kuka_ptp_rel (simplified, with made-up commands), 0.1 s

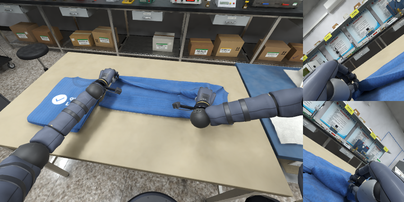R joints 85 50 -124 117 -1 -95 125, 560 -315 47, 52 -32 -79, 68 -41 61, 0, tips 19 51 120, 24 60 127, 5 53 125, -13 50 121, -27 52 109. L joints 46 22 -49 68 3 -22 45, 771 125 41, 60 -17 -78, -75 20 -62, 0, tips 18 -51 120, 22 -62 127, 5 -55 125, -12 -51 122, -28 -53 110. Torso joints 640. Base. Head -7 49. Camera 128 -10 549, 66 -8 -75, -12 -99 0

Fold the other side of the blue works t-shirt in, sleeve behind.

R: PTP_REL {A1 -1.93, A2 -0.21, A3 0.91, A4 -0.49, A5 -1.97, A6 -1.18, A7 0.08}
L: PTP_REL {A1 -0.96, A2 -0.43, A3 1.13, A4 -0.23, A5 -1.80, A6 1.15, A7 0.28}
L: GRIP(0.2)
L: SET_middle({middle_x 0.0, middle_y 1.1, middle_z -0.7})
